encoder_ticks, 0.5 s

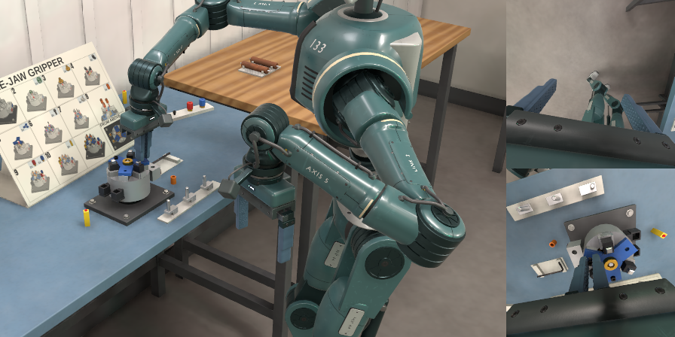R joints 91 22 -105 88 -95 77 -78, 502 -87 125, 8 -7 -99, 58 81 -1, 9. L joints -44 66 65 135 91 -115 61, 232 420 238, -1 -1 -100, 58 -82 0, 110. Torso joints 480. Base. Camera 273 1456 945, -2 -87 -48, -100 1 3
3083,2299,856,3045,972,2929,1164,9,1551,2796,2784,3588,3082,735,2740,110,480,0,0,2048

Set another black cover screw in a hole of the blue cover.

3081,2298,854,3045,968,2927,1167,4,1551,2796,2784,3588,3082,734,2739,110,480,0,0,2048
